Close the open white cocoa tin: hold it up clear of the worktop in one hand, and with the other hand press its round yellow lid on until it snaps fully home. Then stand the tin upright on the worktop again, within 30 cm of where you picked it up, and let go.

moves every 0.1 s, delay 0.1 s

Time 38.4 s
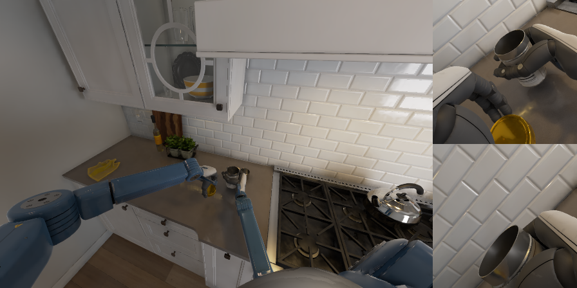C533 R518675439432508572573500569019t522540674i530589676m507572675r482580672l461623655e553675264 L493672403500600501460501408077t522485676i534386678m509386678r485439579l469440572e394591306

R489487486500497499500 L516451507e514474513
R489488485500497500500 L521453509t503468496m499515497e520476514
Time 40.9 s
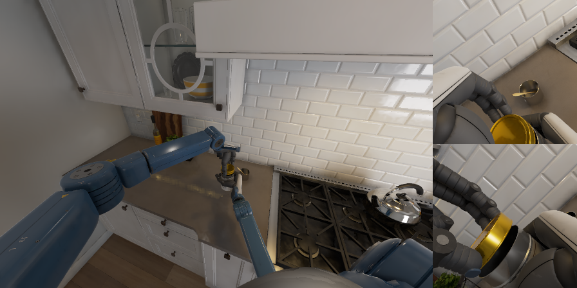C533 R508667425425509566566500575020t521539675i529590677m506571674r482580672l461623655e559675255 L519647418504600493460495409077t522484676i533386678m508385678r485439579l469440572e422578318

L500503498
L500502496500500500500
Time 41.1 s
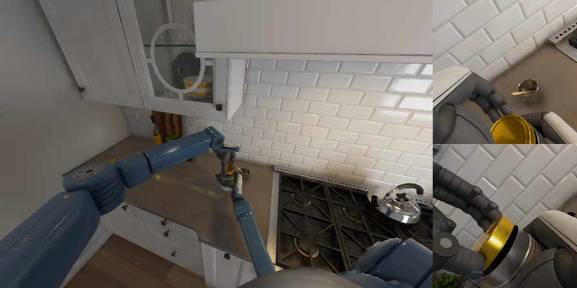C533 R508667425425509566566500575020t521539675i529590677m506571674r482580672l461623655e559675255 L519649418505600491460494409077t522484676i533386678m508385678r485439579l469440572e423579318

L501500494
L500500493
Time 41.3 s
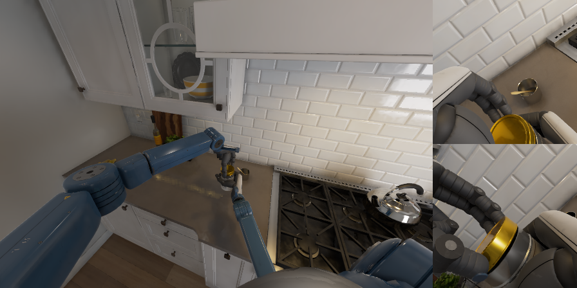C533 R508667425425509566566500575020t521539675i529590677m506571674r482580672l461623655e559675255 L519649418505600491460494409077t522484676i533386678m508385678r485439579l469440572e423580318

L498500493
L499501495
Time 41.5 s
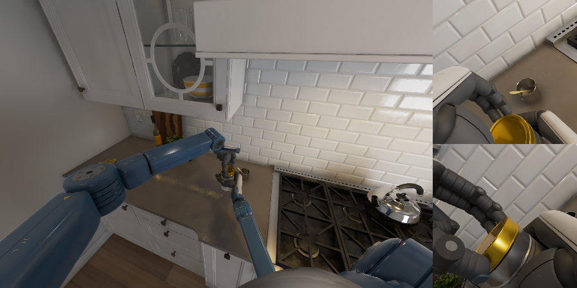C533 R508667425425509566566499575020t521539675i529590677m506571674r482580672l461623655e559675255 L520649417505600491460494409077t522484676i533386678m508385678r485439579l469440572e422580318

L502501497502500500500
L502501497503500501500
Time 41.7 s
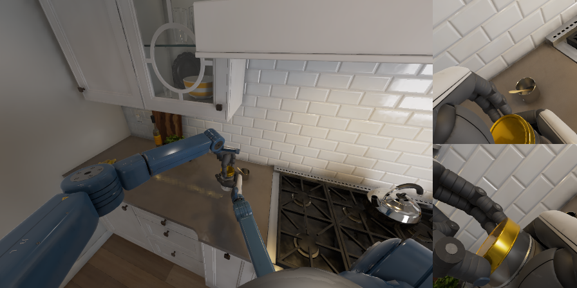C533 R508667425425509566566499575020t521539675i529589677m506571674r482580672l461623655e559675255 L519650417505600492460494409077t522484676i533386678m508385678r485439579l469440572e421580318

L500501496504500502500
L498502496505499502500
